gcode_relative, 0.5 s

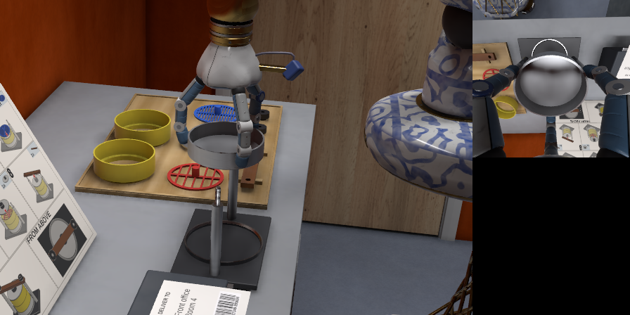R 448 403 994, 0 0 -100, 51 86 0, 106, tips 0 -62 147, 53 30 147, -53 30 147. Base. Camera 309 1409 1459, 11 -89 -44, -99 -14 5

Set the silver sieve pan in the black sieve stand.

G91 G1 X-3.3 Y-3.5 Z-67.8 A0.0 B0.0 C0.5 S91.6
